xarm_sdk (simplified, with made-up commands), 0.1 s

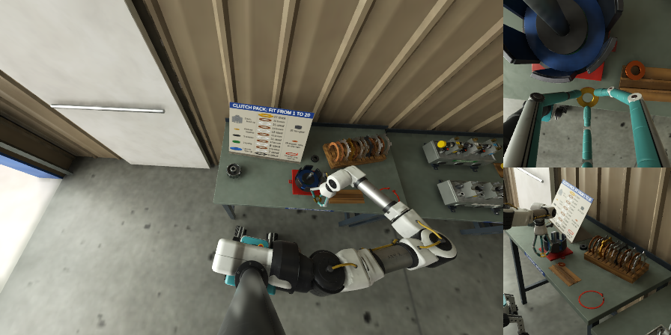R 403 -322 59, 0 0 -100, -26 -97 0, 32, tips 0 -20 199, 20 11 199, -21 13 200. Base. Camera 37 1 1116, 42 9 -91, 20 -98 -1
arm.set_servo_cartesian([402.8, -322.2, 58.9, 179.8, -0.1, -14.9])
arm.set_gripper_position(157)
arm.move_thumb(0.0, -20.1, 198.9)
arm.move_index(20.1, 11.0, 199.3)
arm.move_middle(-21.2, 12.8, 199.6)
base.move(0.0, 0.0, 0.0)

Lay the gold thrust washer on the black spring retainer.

arm.set_servo_cartesian([416.8, -312.8, 129.2, 179.9, -0.1, -11.8])
arm.set_gripper_position(84)
arm.move_thumb(0.0, -9.1, 195.9)
arm.move_index(5.2, 3.4, 194.9)
arm.move_middle(-5.6, 3.3, 194.6)
base.move(0.0, 0.1, 0.0)
